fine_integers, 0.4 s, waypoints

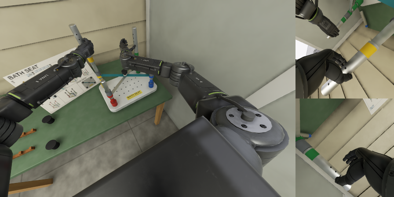R 757 -261 309, 55 -84 1, 84 55 -6, 51, tips 13 7 104, 18 71 106, 3 71 106, -10 71 102, -23 73 91. L 766 5 367, 99 11 3, -11 99 5, 25, tips 13 -20 105, 18 -57 105, 4 -57 105, -11 -56 102, -23 -53 92. Base. Camera 118 -36 652, 49 -28 -82, -49 -87 0
75720,-26125,30949,7291,14473,-8211,5115,1256,727,10439,1805,7078,10551,295,7126,10552,-1000,7120,10171,-2334,7282,9149,76569,464,36725,-508,15435,1259,2457,1305,-1974,10457,1786,-5691,10514,361,-5690,10526,-1061,-5643,10202,-2330,-5301,9203,0,0,0

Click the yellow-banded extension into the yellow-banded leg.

75718,-26108,30953,7288,14471,-8214,5107,1207,754,10451,1809,7062,10551,300,7228,10551,-996,7124,10168,-2339,7296,9146,76540,471,33006,-509,15431,1262,921,1503,-5727,8707,1686,-3691,9814,361,-4740,10176,-961,-5143,10102,-2230,-5201,9103,-3,-10,0
